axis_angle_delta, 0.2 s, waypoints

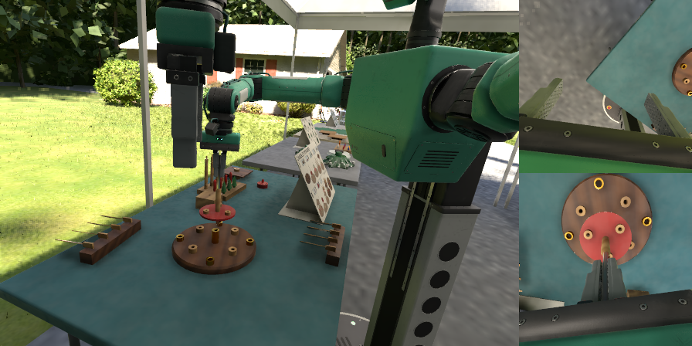R 541 -109 260, 0 0 -100, 99 -13 0, 7. L 588 370 450, 0 0 -100, 0 -100 0, 110. Base. Camera 564 685 515, -17 -94 -30, -98 15 8

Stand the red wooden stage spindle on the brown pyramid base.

right position: 0.3 0.0 -0.8; rotation: -0.06 0.18 0.98 0.3; gripper: 0.0
left position: 0.0 0.0 0.0; rotation: 0.83 -0.56 -0.03 0.1
base: 0.0 0.0 0.0
